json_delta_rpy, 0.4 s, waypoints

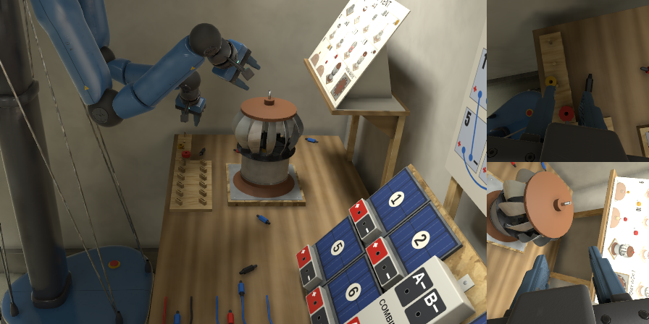R 565 -161 449, 52 62 -59, 48 36 80, 52. L 400 208 150, 1 51 -86, 93 -33 -18, 33. Base. Camera 451 -1423 893, 8 87 -49, 100 -6 4

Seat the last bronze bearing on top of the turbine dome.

{"right": {"position": {"x": 0.2, "y": 0.8, "z": -0.4}, "rotation": {"roll": 0.0, "pitch": 0.2, "yaw": -0.1}}, "left": {"position": {"x": -32.2, "y": 8.7, "z": -51.3}, "rotation": {"roll": 10.5, "pitch": -12.0, "yaw": 27.3}}, "base": {"forward": -0.1, "left": 0.0, "turn_left": 0.0}}
